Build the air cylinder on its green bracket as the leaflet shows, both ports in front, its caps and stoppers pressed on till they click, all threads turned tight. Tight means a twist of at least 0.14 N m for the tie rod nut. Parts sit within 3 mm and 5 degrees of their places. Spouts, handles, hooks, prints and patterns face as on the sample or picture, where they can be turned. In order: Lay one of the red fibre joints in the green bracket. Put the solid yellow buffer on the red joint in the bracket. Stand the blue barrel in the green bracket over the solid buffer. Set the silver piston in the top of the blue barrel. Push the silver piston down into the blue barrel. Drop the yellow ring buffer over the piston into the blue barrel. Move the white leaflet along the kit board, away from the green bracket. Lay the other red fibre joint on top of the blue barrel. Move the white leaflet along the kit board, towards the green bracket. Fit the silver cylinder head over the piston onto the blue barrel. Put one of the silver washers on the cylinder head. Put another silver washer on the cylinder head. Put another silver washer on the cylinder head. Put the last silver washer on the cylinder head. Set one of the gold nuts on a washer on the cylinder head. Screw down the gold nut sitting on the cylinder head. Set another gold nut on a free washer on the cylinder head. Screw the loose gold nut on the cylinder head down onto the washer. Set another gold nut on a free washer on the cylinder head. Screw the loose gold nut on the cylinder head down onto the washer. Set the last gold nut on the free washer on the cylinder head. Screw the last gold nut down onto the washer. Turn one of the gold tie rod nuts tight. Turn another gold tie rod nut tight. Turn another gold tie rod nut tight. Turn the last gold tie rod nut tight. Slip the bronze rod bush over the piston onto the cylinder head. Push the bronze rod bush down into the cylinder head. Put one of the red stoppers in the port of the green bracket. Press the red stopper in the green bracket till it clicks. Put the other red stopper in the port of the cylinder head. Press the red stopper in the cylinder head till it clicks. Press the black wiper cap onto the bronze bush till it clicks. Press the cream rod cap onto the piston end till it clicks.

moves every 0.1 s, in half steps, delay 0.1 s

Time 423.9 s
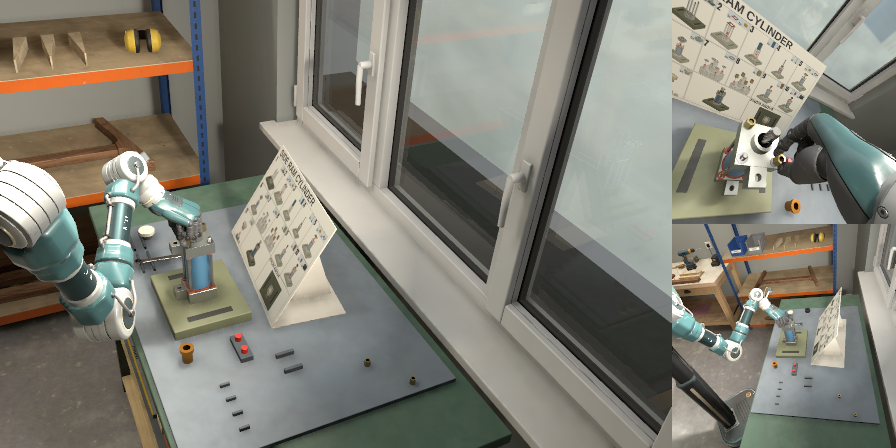C534 R429730564504600502599496510000t508539625i523556626m507545570r490542562l478541555e405716485

Rt510509497
Rt509510496i496490495
Rt509512496
Ri498488496
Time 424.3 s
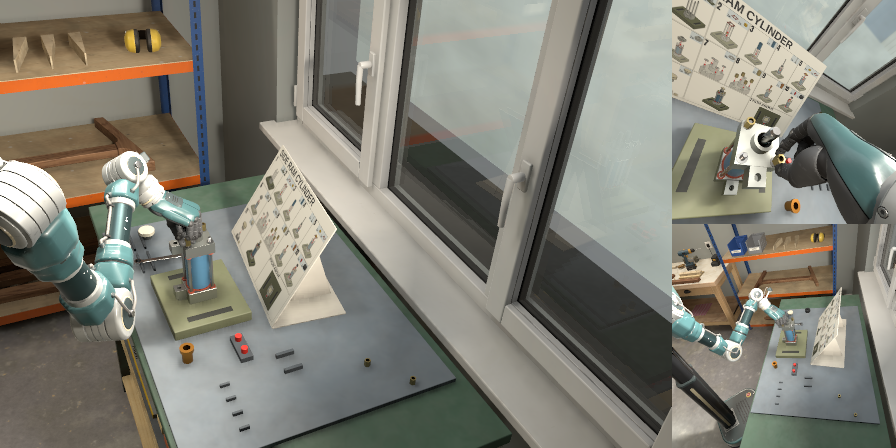C534 R429730564504600501599496510000t512537625i518558625m507545570r490542562l478541555e405716485

hold
Rt503499500i499500500
Rt502496500i499503500
Rt502495499i499504499
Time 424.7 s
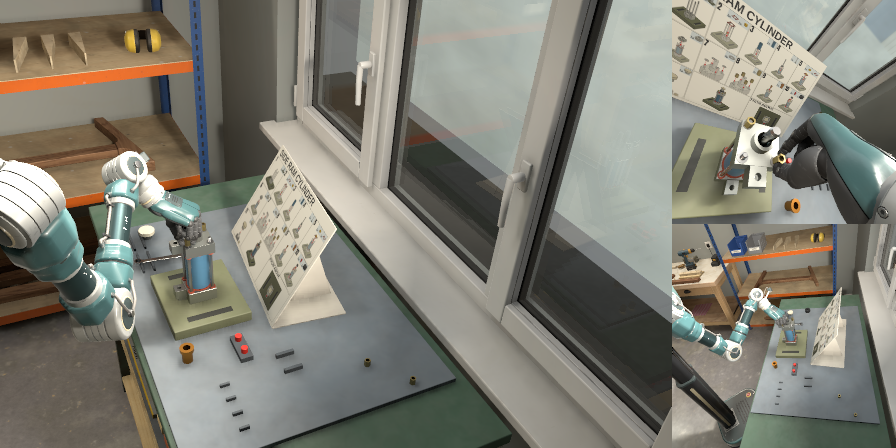C534 R429730564504600502599496510004t515534625i516560626m507545570r490542562l478541555e405716485

Rt498497499i501503499
Rt493500500i506501500
Rt489504500i510497500
Rt489506500i510495500
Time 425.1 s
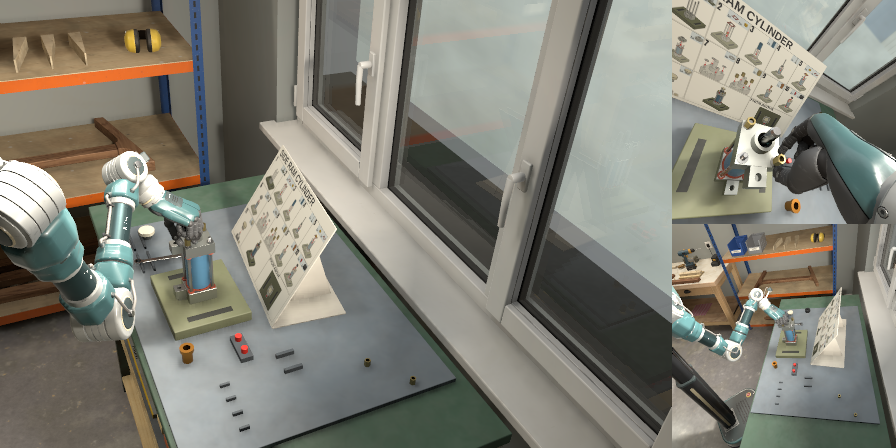C534 R429730564504600502599496510006t509533625i522562625m507545570r490542562l478541555e405716485

Rt495507500i505494500
Rt503509500i499492499
Rt510512498i495488497
Rt511511498i495488496
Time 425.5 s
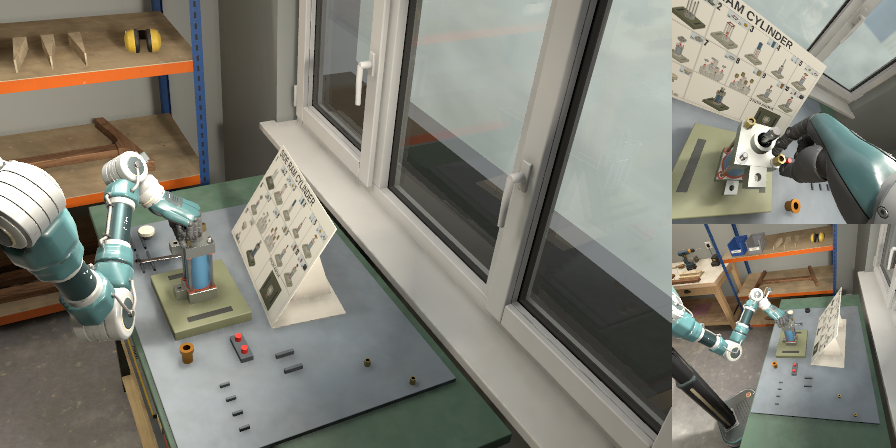C534 R429730564504600502599496510000t506541625i525555625m507545570r490542562l478541555e405716485

Rt510506499i496492497
Rt510506499i496492497
Rt510507498
Rt510509497i496491496
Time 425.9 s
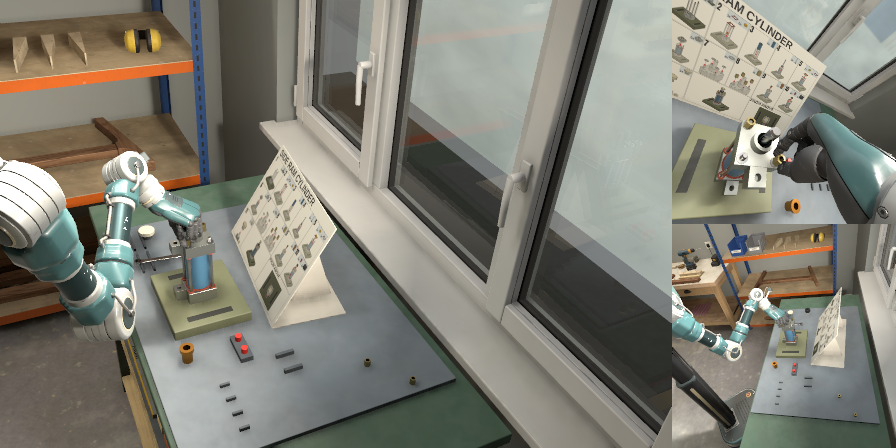C534 R429730564504600502599496510000t508539625i522557626m507545570r490542562l478541555e405716485

Rt510510496
Ri497489496
Rt509512495
hold
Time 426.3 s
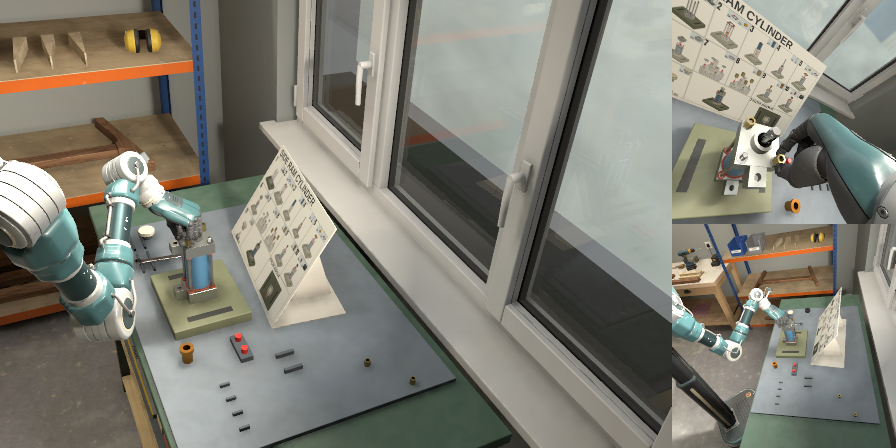C534 R429730564504600501599496510001t512536625i517558626m507545570r490542562l478541555e405716485

hold
Rt502498500i498502500
Rt502495500i498505499
Rt500496500i499505499
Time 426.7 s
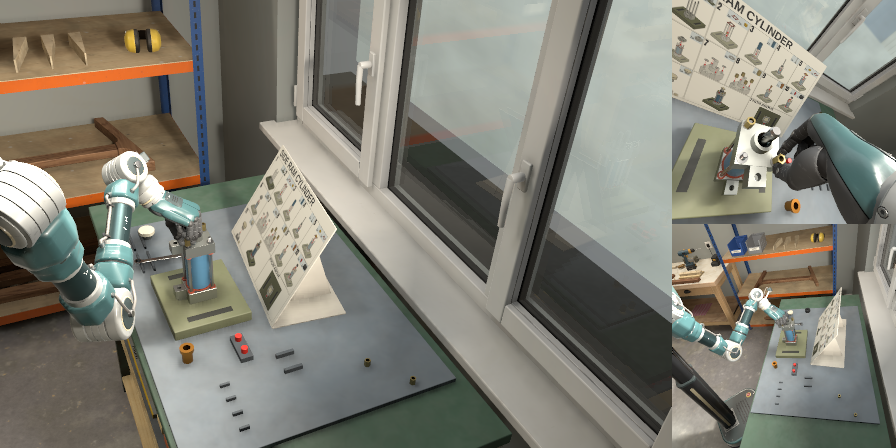C534 R429730564504600502599496510004t515534625i516561626m507545570r490542562l478541555e405716485

Rt495498500i504502500
Rt490502500i509499500
Rt489505500i511495500
Rt493507500i507494500
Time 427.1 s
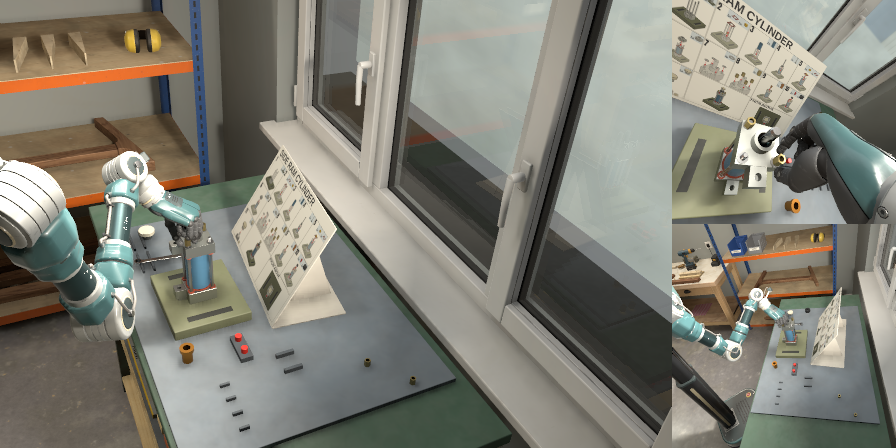C534 R429730564504600502599496510005t506534625i524561626m507545570r490542562l478541555e405716485

Rt500508499i501492499
Rt507511498i496489497
Rt510512498i495488496
Rt510506499i495492497
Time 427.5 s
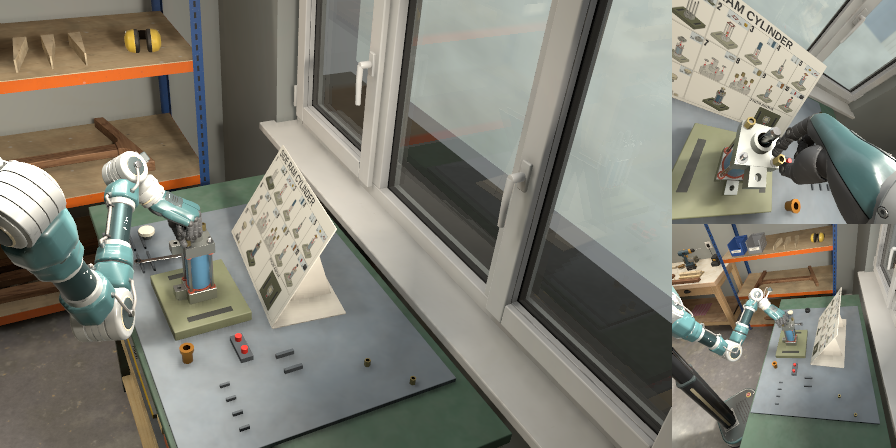C534 R429730564504600502599496510000t506541624i525555625m507545570r490542562l478541555e405716485

Rt510506499
Rt510507498
Rt510508497i497491496
Rt510510497i497490496
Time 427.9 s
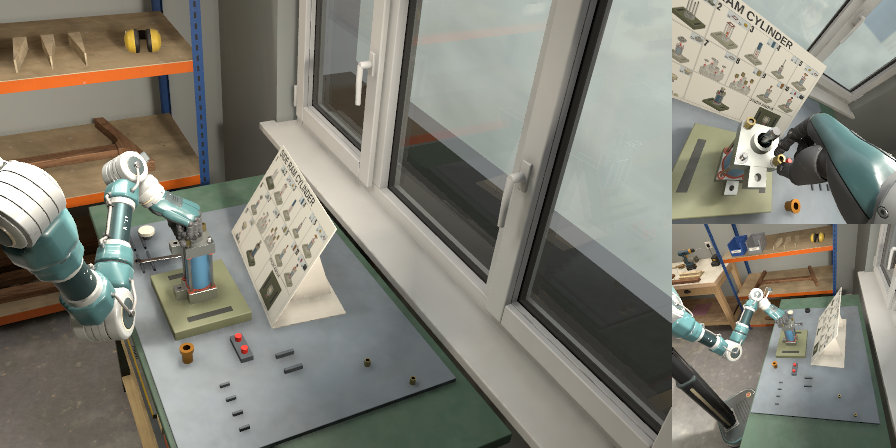C534 R429730564504600502599496510000t509538625i522557626m507545570r490542562l478541555e405716485

Rt510511496i497489496
Ri498488496
hold
hold
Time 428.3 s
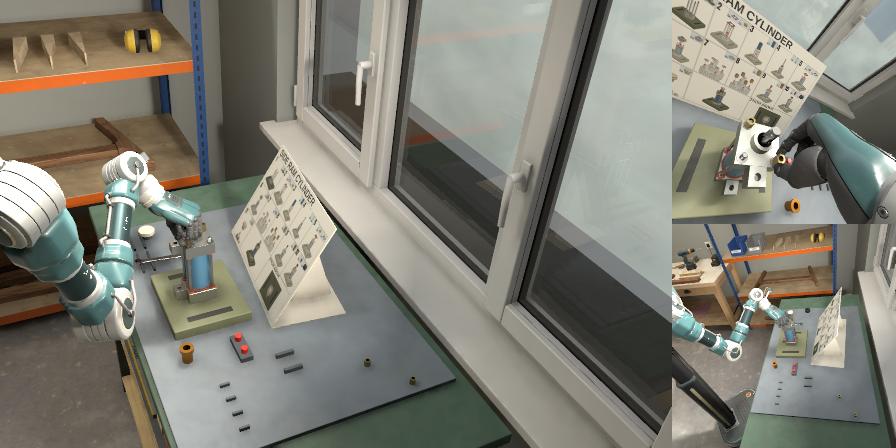C534 R429730564504600501599496510001t513536625i517559626m507545570r490542562l478541555e405716485

Rt503499500i499501500
Rt502496500i498504500
Rt501496499i498505499
Rt497497499i502503499
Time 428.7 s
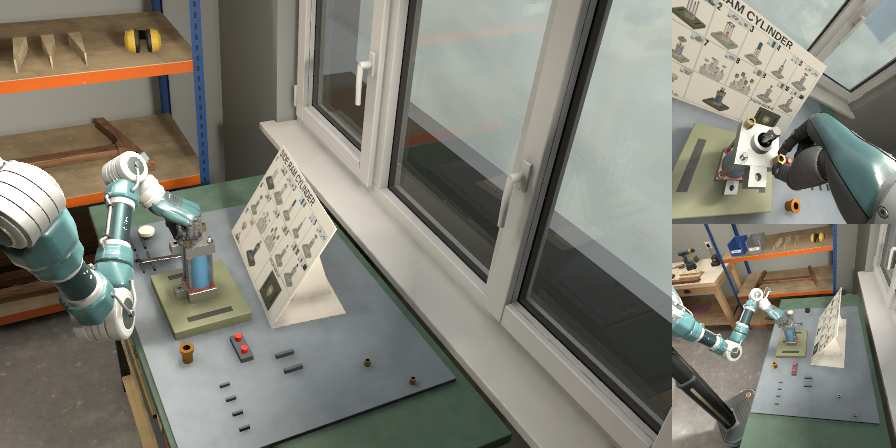C534 R429730564504600501599496510006t515533625i515562626m507545570r490542562l478541555e405716485

Rt492500500i507500500
Rt489504500i510496500
Rt490506500i509494500
Rt497507500i504493500
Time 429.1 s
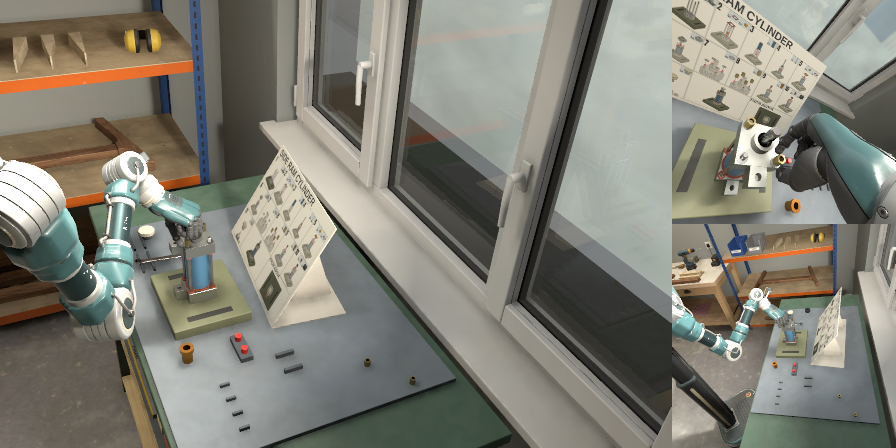C534 R429730564504600502599496510003t504535625i526559625m507545570r490542562l478541555e405716485

Rt505510499i498491498
Rt510512498i495488496
Rt511507499i495491497
hold
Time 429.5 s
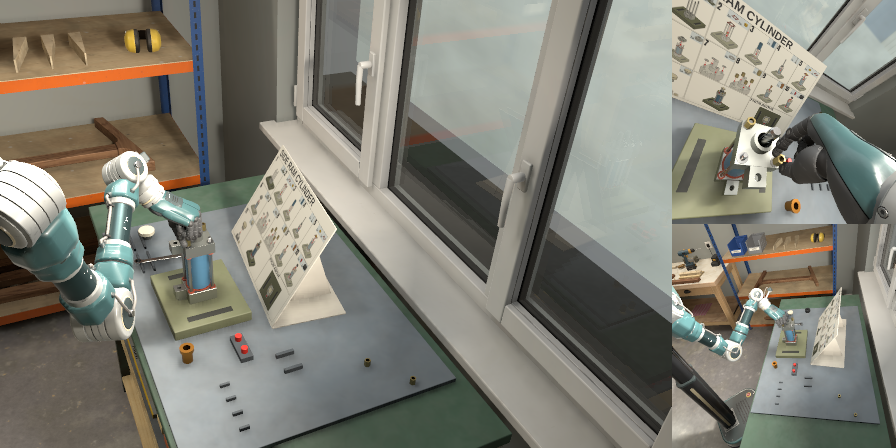C534 R429730564504600502599496510000t507541624i524555625m507545570r490542562l478541555e405716485

Ri496492497
Rt509508497
Rt509509497i496490496
Rt510510496
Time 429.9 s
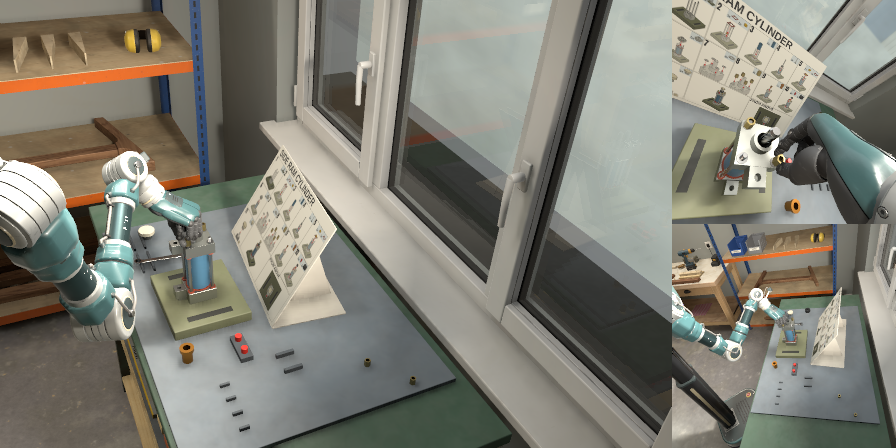C534 R429730564504600502599496510000t509538625i521557626m507545570r490542562l478541555e405716485

Rt509511496i497489495
Rt508513495
hold
Rt503500500i499500500
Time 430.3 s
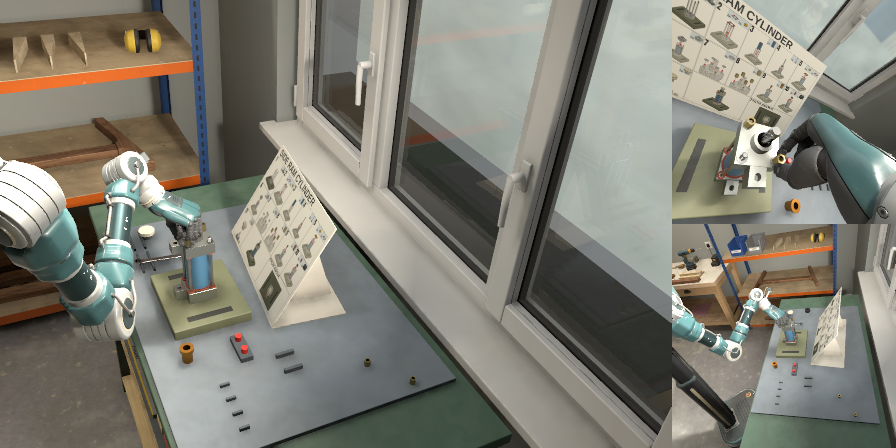C534 R429730564504600501599496510001t513536625i517559626m507545570r490542562l478541555e405716485

Rt503497500i499503500
Rt502496500i498505500
Rt499497500i500503500
R497500499t494499500i505501500
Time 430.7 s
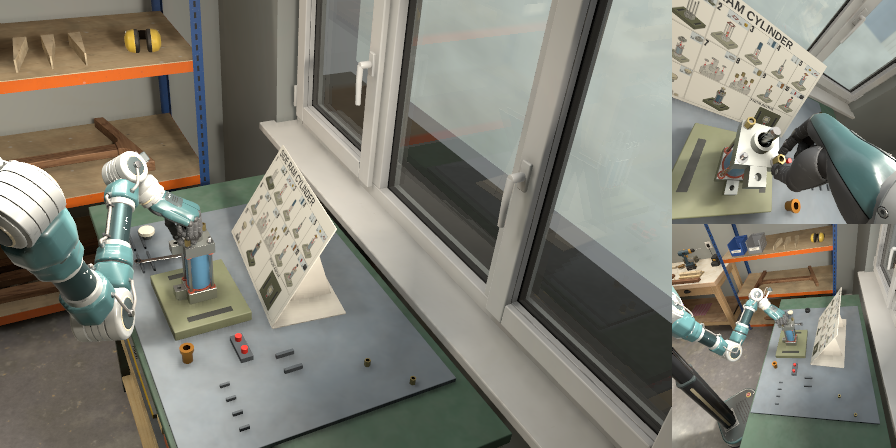C534 R429730564504600502599496510007t515532625i515563626m507545570r490542562l478541555e405716485

Rt490502500i510497500
Rt489505500i511495500
Rt494507499i506494499
Rt501509499i499492498
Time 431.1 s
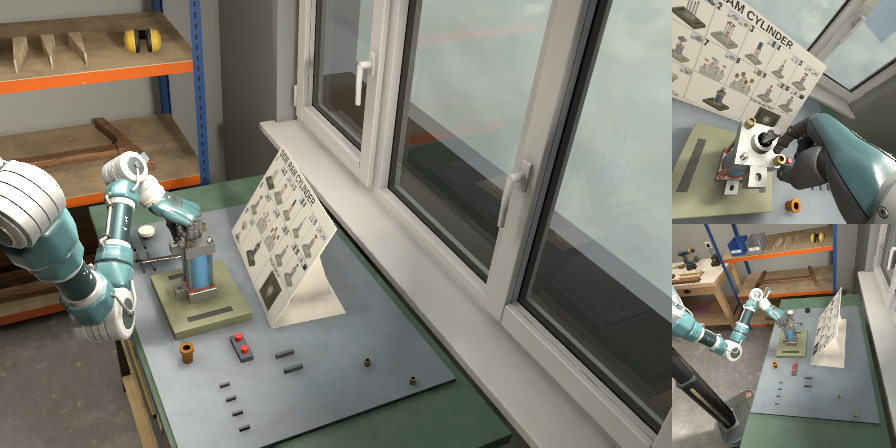C534 R429730564504600502599496510001t504536625i527558626m507545570r490542562l478541555e405716485

Rt508511498i495489497
Rt510511498i495488496
Rt510506500i496492498
Rt510506499
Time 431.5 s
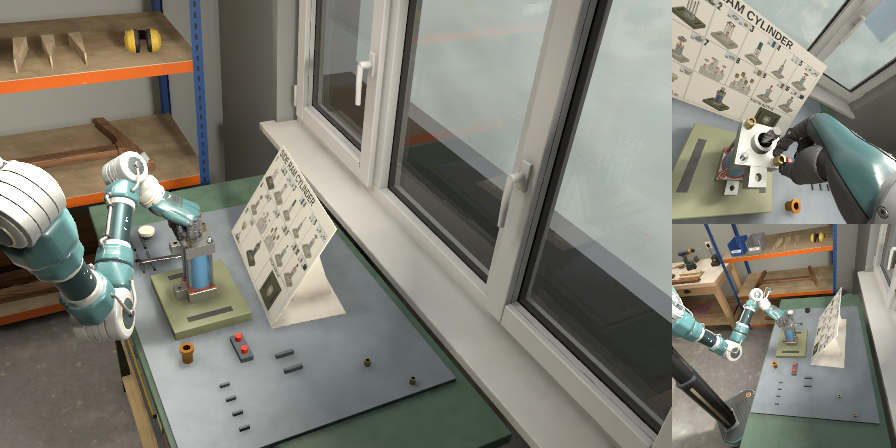C534 R429730564504600502599496510000t507540624i524556626m507545570r490542562l478541555e405716485

Rt510507498i496491497
Rt510509497i497490496
Rt509510496i496489495
Rt509511496
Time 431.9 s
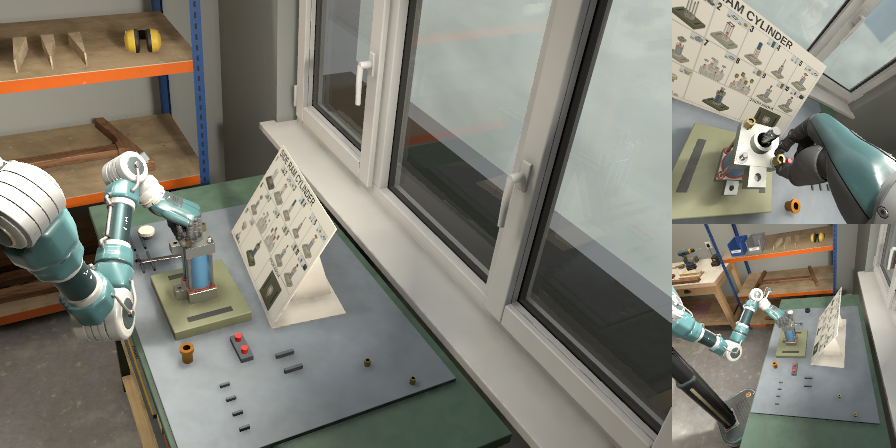C534 R429730564504600502599496510000t510537625i520558626m507545570r490542562l478541555e405716485

hold
Rt508513496
Ri500488496
Rt503498500i498502500
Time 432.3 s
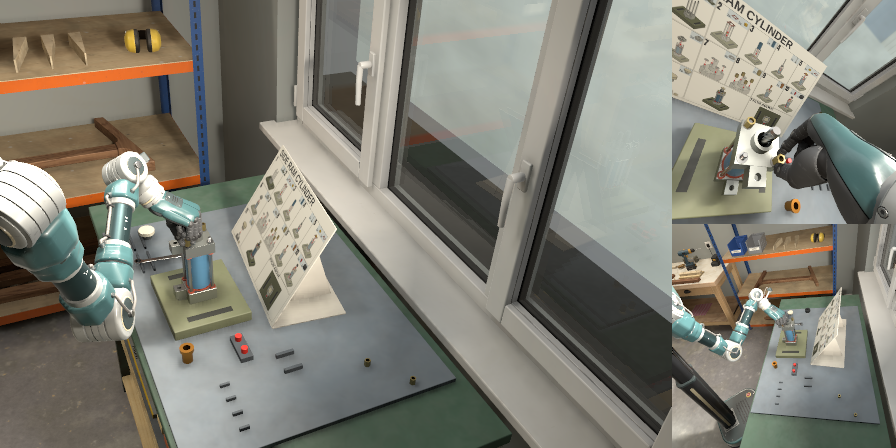C534 R429730564504600501599496510001t513536625i517559626m507545570r490542562l478541555e405716485

Rt503495500i499505500
Rt501496500
Rt496498500i503502500
Rt491501500i508499500
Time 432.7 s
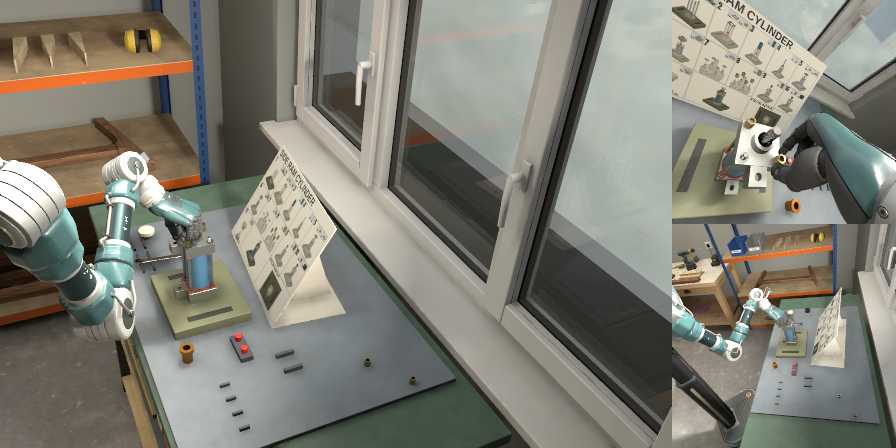C534 R429730564504600501599496510007t515532625i516563626m507545570r490542562l478541555e405716485

Rt488505500i510496500
Rt492507499i508494499
Rt498508499i502493499
Rt506510499i497490498
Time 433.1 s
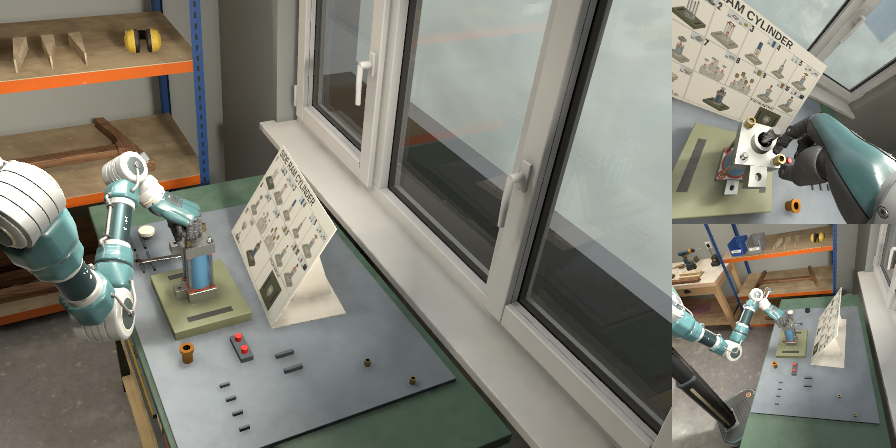C534 R429730564504600502599496510000t504538624i527557625m507545570r490542562l478541555e405716485

Rt510511498i495488497
Rt511506499i496491497
Rt510506499i496492497
Rt510507498
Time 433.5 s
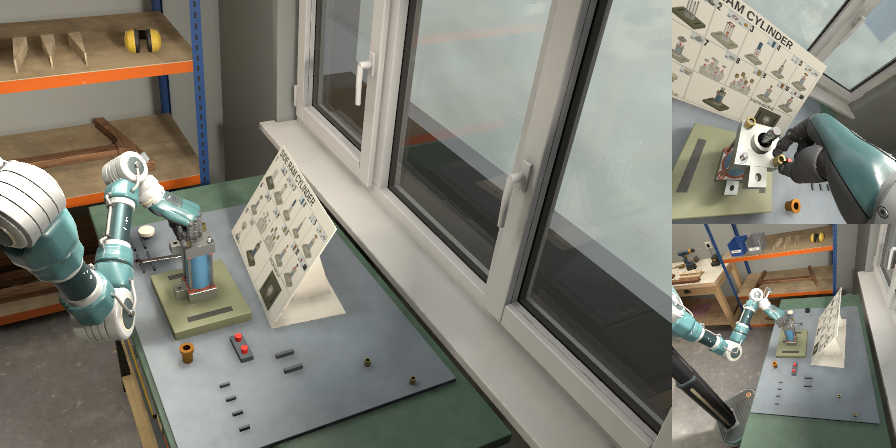C534 R429730564504600502599496510000t507540625i524556626m507545570r490542562l478541555e405716485

Ri496491496
Rt510509497
Rt510510496i497490495
Rt509511496i497489496
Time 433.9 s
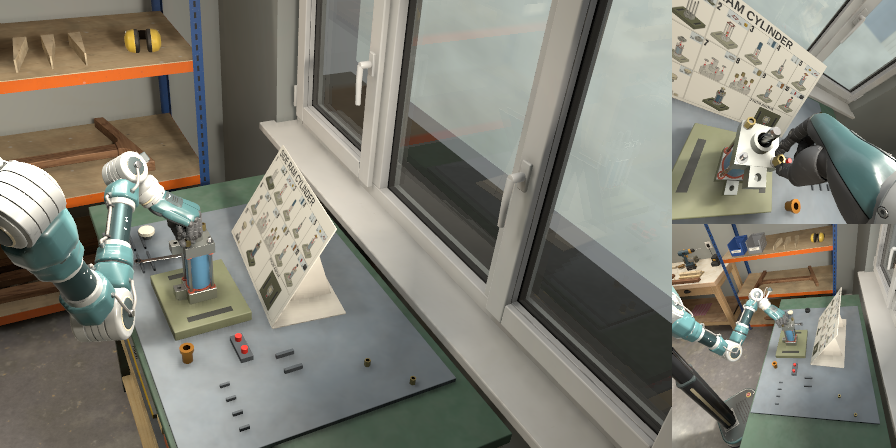C534 R429730564504600501599496510000t510537625i520558626m507545570r490542562l478541555e405716485

Rt509512496
hold
Rt503500500i499500500
Rt501497500i499503500
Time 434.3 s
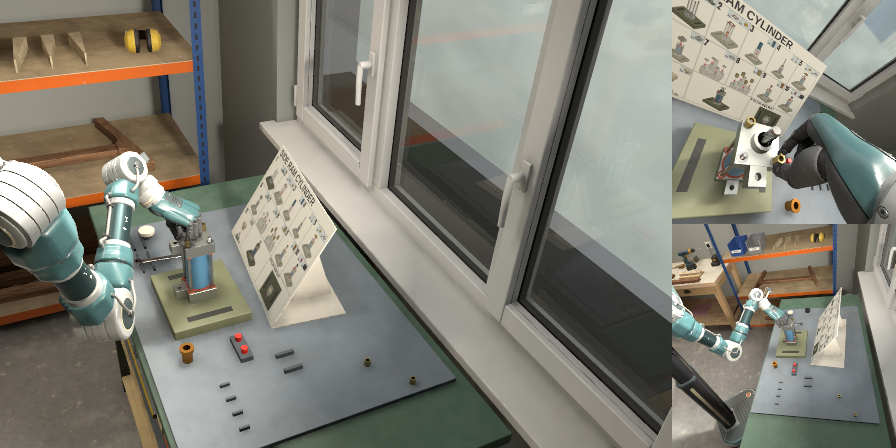C534 R429730564504600502599496510002t515536625i516559626m507545570r490542562l478541555e405716485

Rt501496499i500504499
Rt498497499i502503499
Rt493499500i506501500
Rt489503500i510497500
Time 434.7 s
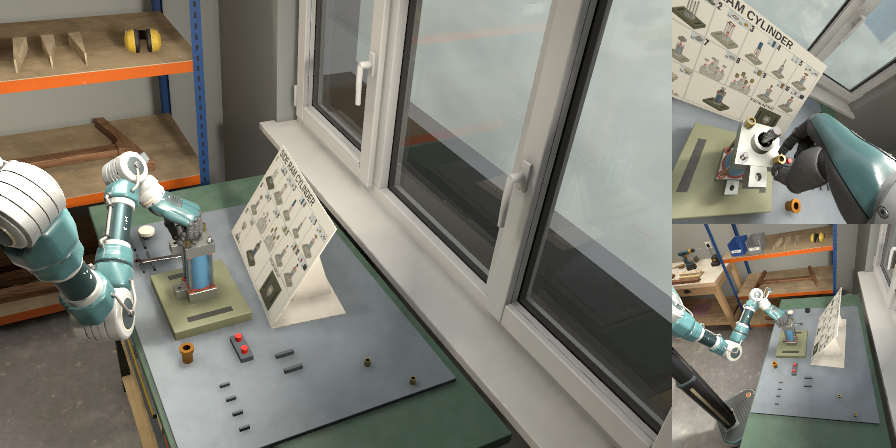C534 R429730564504600502599496510007t513532624i518563625m507545570r490542562l478541555e405716485

Rt489506500i509495500
Rt495507500i505494500
Rt503509499i499492498
Rt509512498i495488497
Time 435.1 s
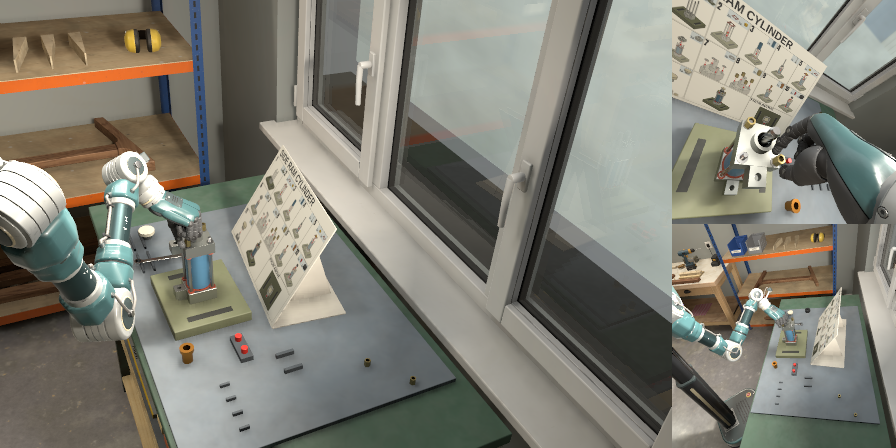C534 R429730564504600502599496510000t504539625i526556625m507545570r490542562l478541555e405716485

Rt510511498i495488497
Rt510506499i496492497
hold
Rt510507498i496492496
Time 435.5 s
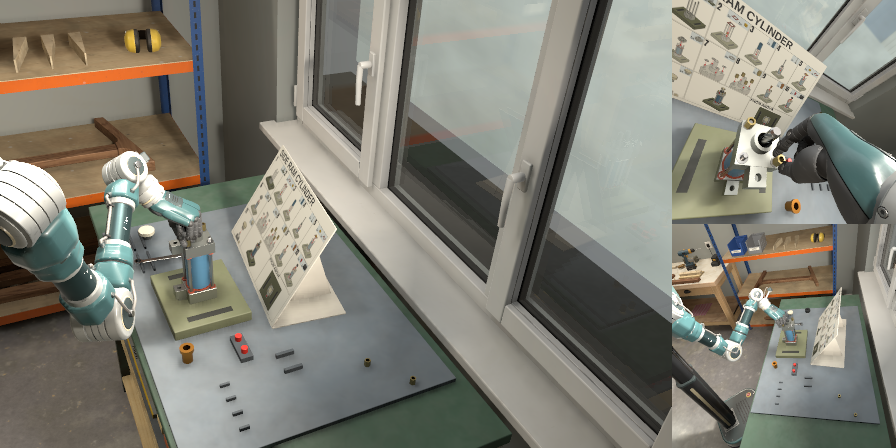C534 R429730564504600502599496510000t507540625i523556626m507545570r490542562l478541555e405716485

Rt510508497
Rt510510497i496490496
Rt510511496
hold
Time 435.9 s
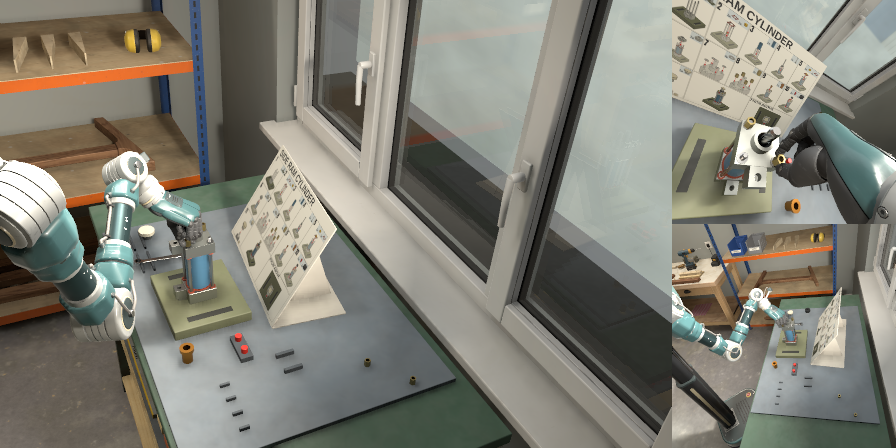C534 R429730564504600502599496510000t511537625i519558626m507545570r490542562l478541555e405716485

Ri499488496
hold
Rt503498500i498502500
Rt502495500i499505500
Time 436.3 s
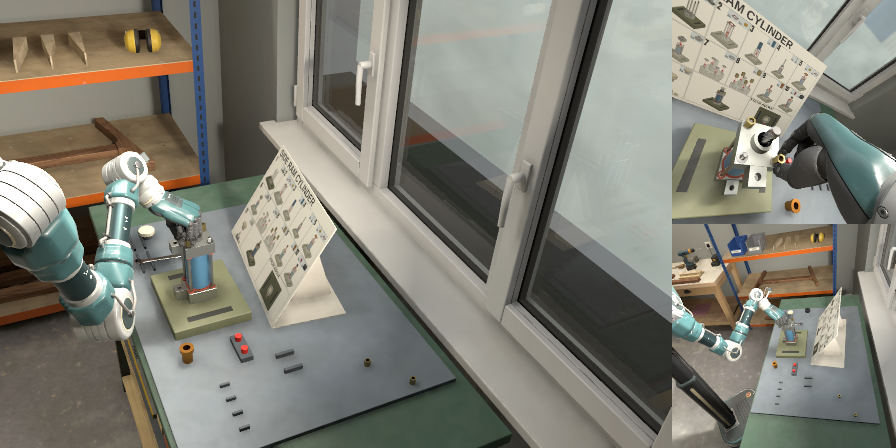C534 R429730564504600502599496510002t514535625i516559626m507545570r490542562l478541555e405716485

Rt500496499i500504499
Rt495498499i504502499
Rt491502500i509499500
Rt489505500i511496500
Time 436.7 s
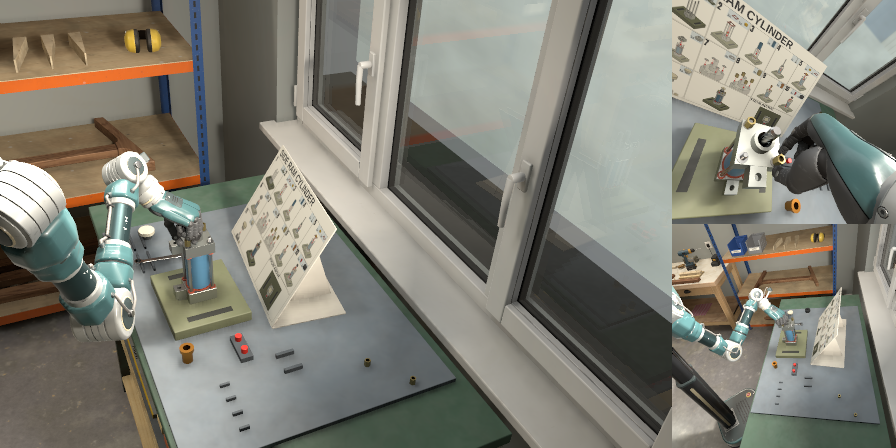C534 R429730564504600501599496510007t510532624i520562625m507545570r490542562l478541555e405716485

Rt492507500i507494500
Rt500508499i501492499
Rt507511499i496489498
Rt511512498i495488496
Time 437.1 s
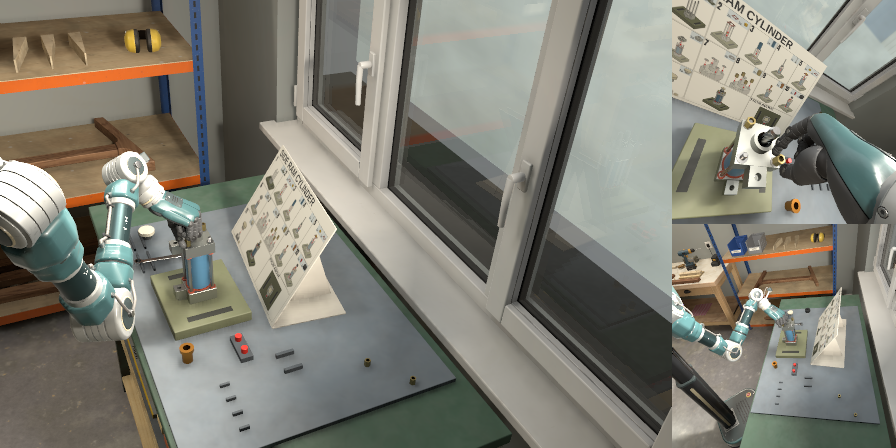C534 R429730564504600502599496510000t506541624i526555625m507545570r490542562l478541555e405716485

Rt510506499i495492497
Rt510506499
Rt510507498
Rt510508497i497491496
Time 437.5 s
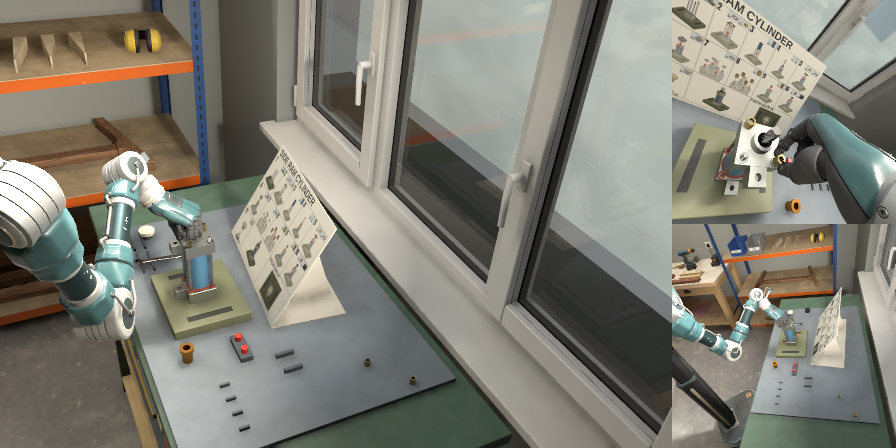C534 R429730564504600502599496510000t508539625i522557626m507545570r490542562l478541555e405716485

Rt510510497i497490496
Rt510511496i497489496
hold
hold
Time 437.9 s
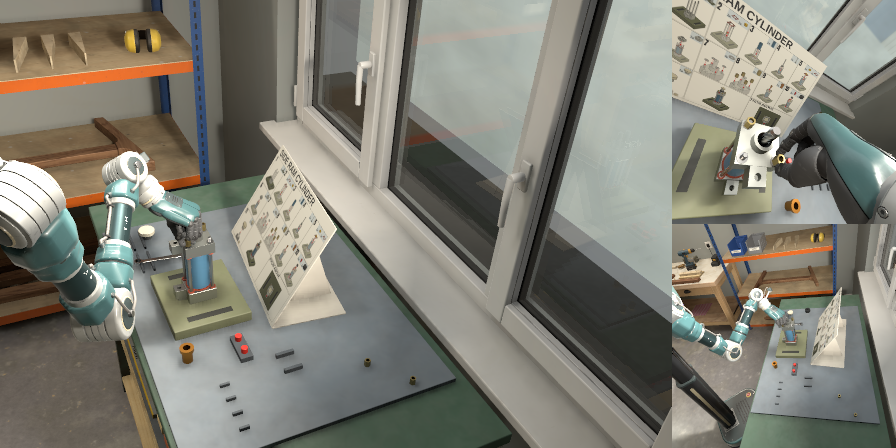C534 R429730564504600502599496510000t512537625i518559626m507545570r490542562l478541555e405716485

Ri500487495
Rt503499500i498501500
Rt503496500i498504500
Rt502496500i499505500
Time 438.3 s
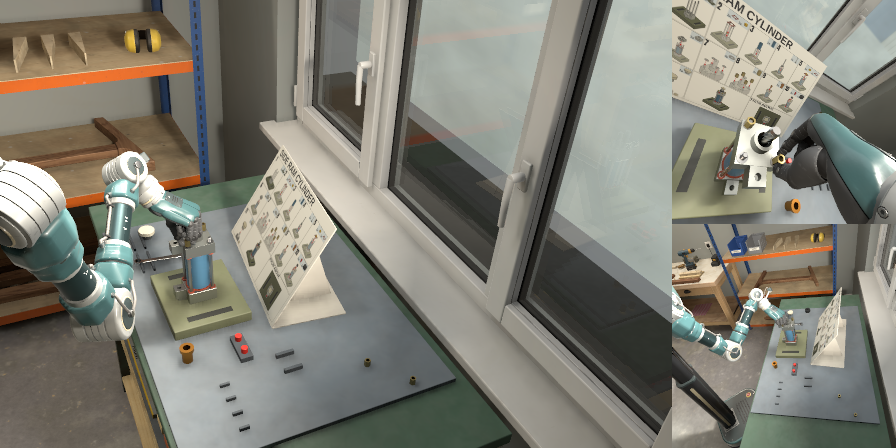C534 R429730564504600501599496510004t515534625i516560626m507545570r490542562l478541555e405716485

R497500499t497497499i502503499
Rt492500500i507500500
Rt488504500i510496500
Rt490506500i509494500
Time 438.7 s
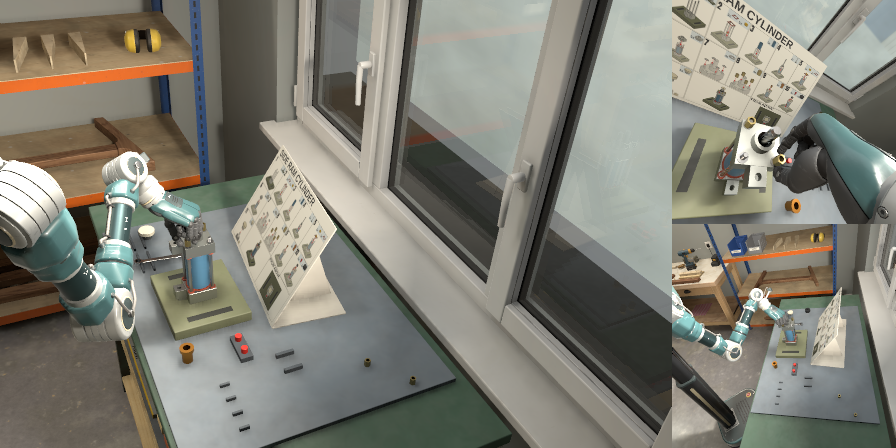C534 R429730564504600502599496510006t508533625i523562626m507545570r490542562l478541555e405716484

Rt497508499i504493499
Rt505510499i498491498
Rt510512498i495488497
Rt511507499i495491497
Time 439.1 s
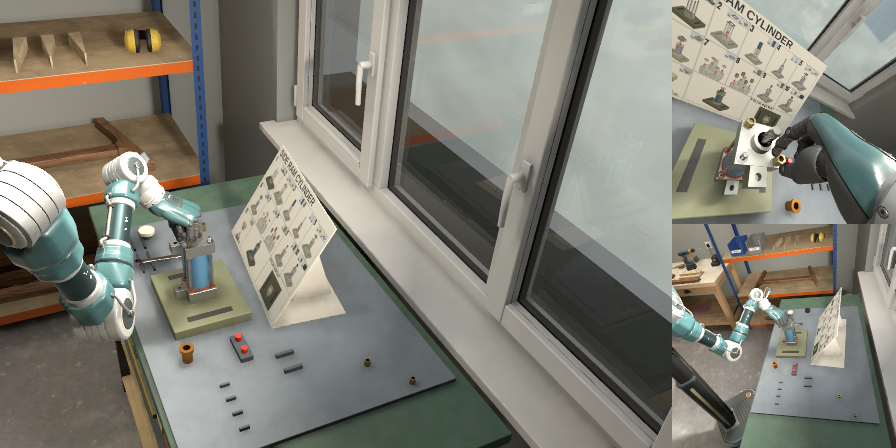C534 R429730564504600502599496510000t506541624i525555625m507545570r490542562l478541555e405716484

hold
Ri496492497
Rt509508497i496491496
Rt510509497
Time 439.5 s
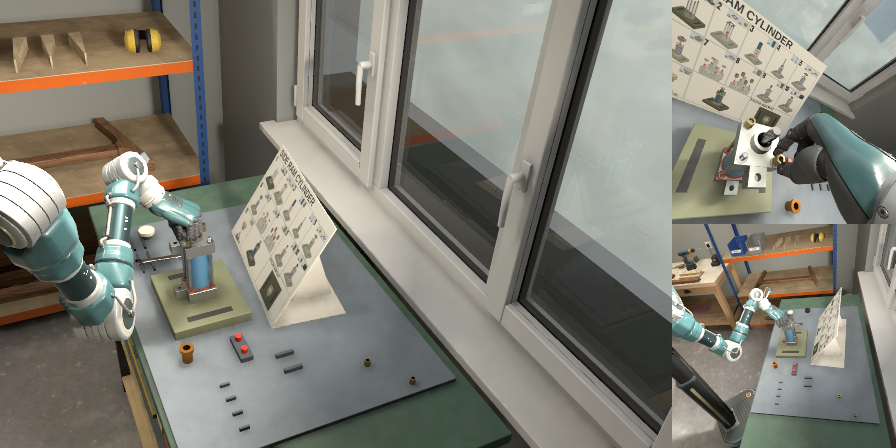C534 R429730564504600502599496510000t508538625i522557626m507545570r490542562l478541555e405716485

Rt510510496i497490495
Ri497489496
Rt509512496
hold
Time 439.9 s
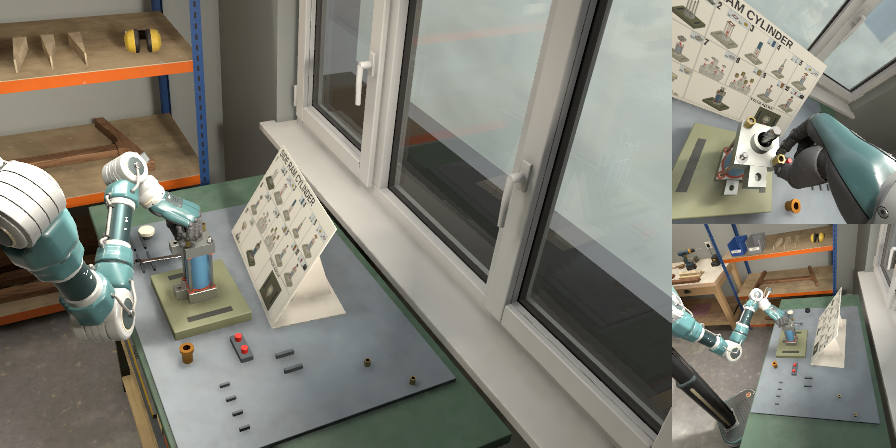C534 R429730564504600501599496510001t513536625i517559626m507545570r490542562l478541555e405716484

Rt503500500i499500500
Rt502497500i499503500
Rt502496499i499505499
Rt499497499i501503499
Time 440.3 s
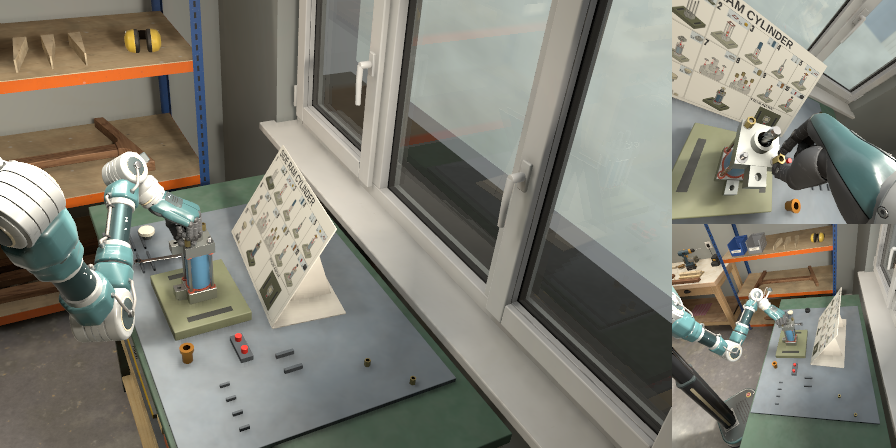C534 R429730564504600501599496510005t516533625i516561626m507545570r490542562l478541555e405716484

Rt493499500i505501500
Rt489502500i509498500
Rt489506500i510495500
Rt494507500i506494500
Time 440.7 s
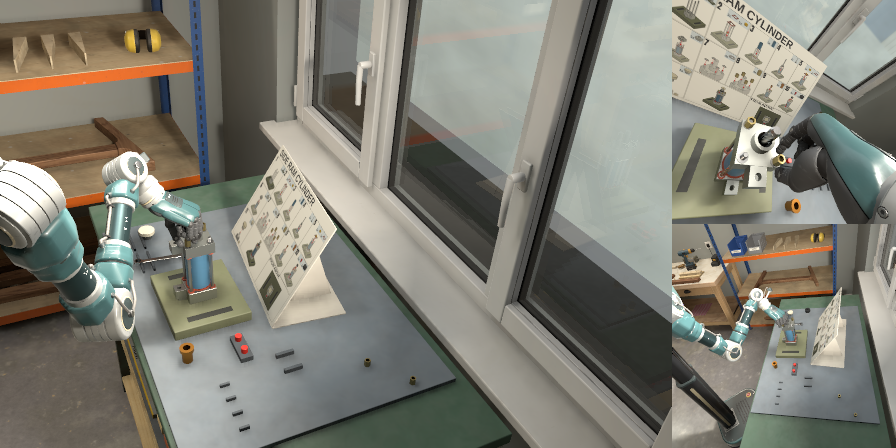C534 R429730564504600502599496510004t505534625i525561625m507545570r490542562l478541555e405716484

Rt502509500i500492499
Rt508511498i495489497
Rt510511498i494488496
Rt510506499i496492498
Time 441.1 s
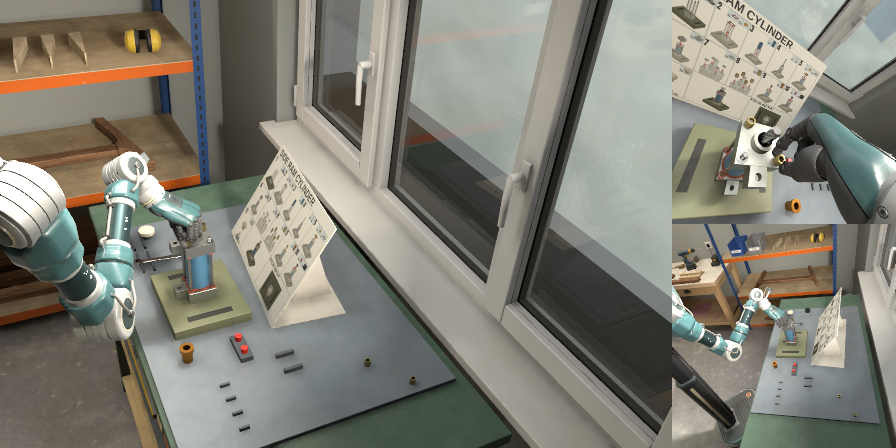C534 R429730564504600502599496510000t506541624i524556626m507545570r490542562l478541555e405716484

Rt510506499i497492497
Rt510507498
Rt510509497i497490496
hold
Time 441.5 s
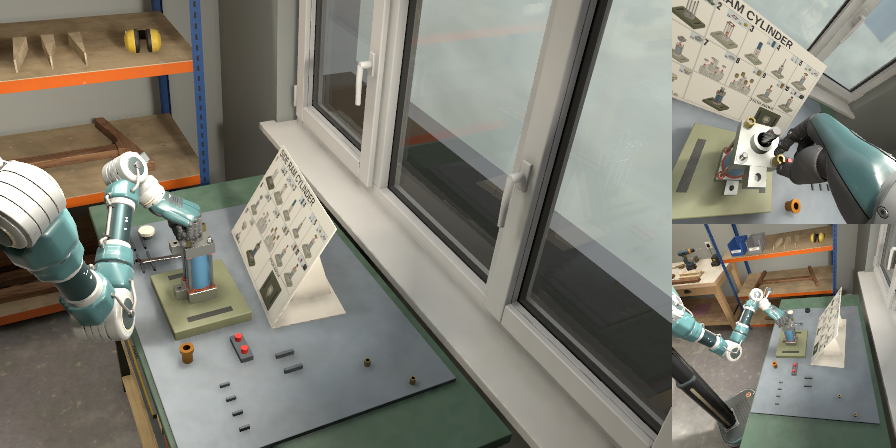C534 R429730564504600502599496510000t509538625i522557626m507545570r490542562l478541555e405716484

Rt510511496i497489496
Ri497489495
Rt509513495
hold
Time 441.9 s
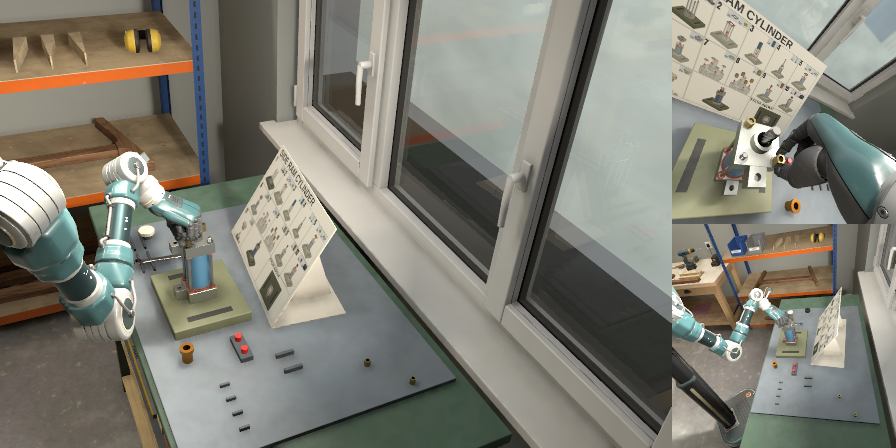C534 R429730564504600501599496510001t513536625i516558626m507545570r490542562l478541555e405716484

Rt502499499i499502500
Rt501496500i499505500
Rt500496500i500504500
Rt496498500i503502500
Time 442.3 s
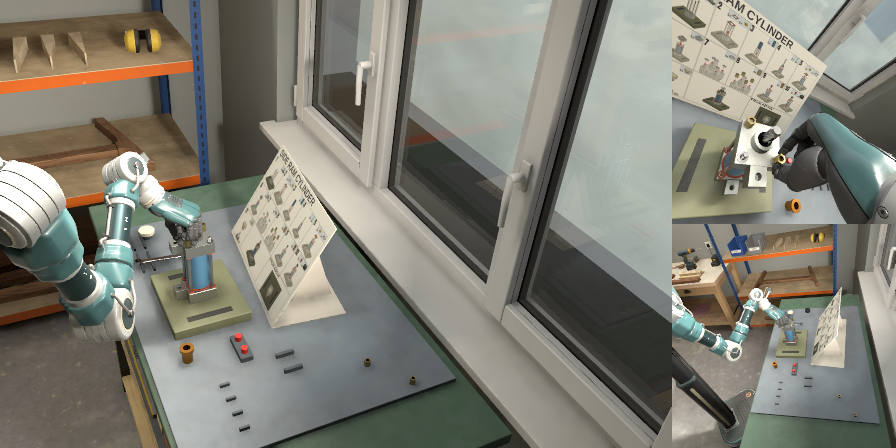C534 R429730564504600502599496510006t515533625i515562625m507545570r490542562l478541555e405716484

Rt491501500i508499500
Rt489504500i511496500
Rt492506500i508494500
Rt498508499i502493499
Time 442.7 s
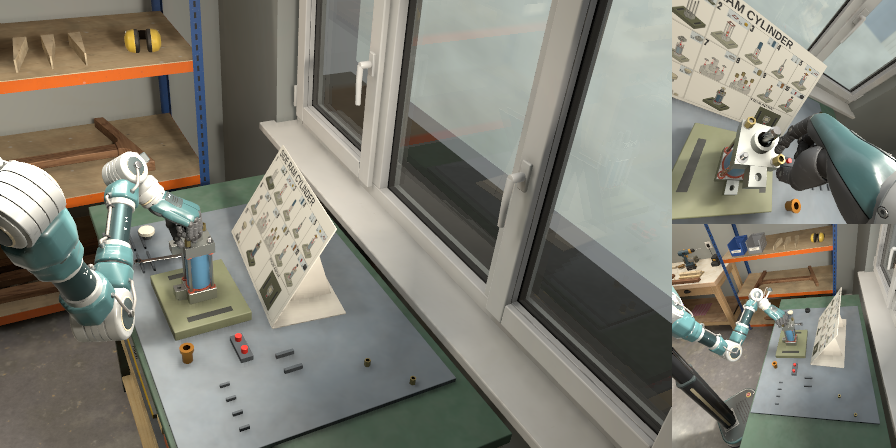C534 R429730564504600502599496510002t504535625i526559626m507545570r490542562l478541555e405716485

Rt506510499i497490498
Rt510512498i495488496
Rt511507499i496492497
Ri496492497
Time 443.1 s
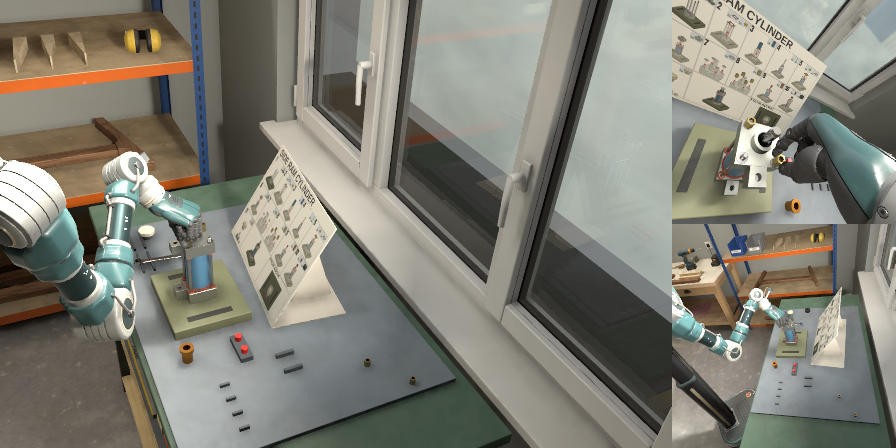C534 R429730564504600502599496510000t507541624i524555625m507545570r490542562l478541555e405716485

Ri496492497
Rt510508497
Ri497490496
Rt510510496i497490495
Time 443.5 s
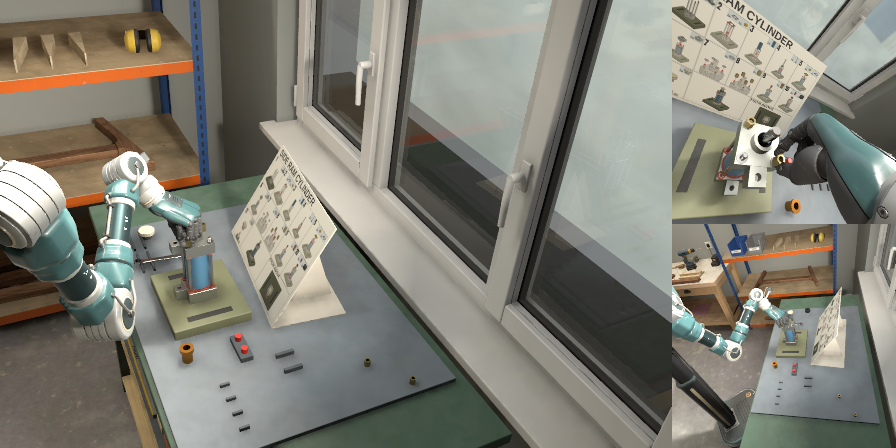C534 R429730564504600502599496510000t509538625i521557626m507545570r490542562l478541555e405716484

Rt510511496i497489495
Rt509512496
Ri499488496
Rt503500500i498501500
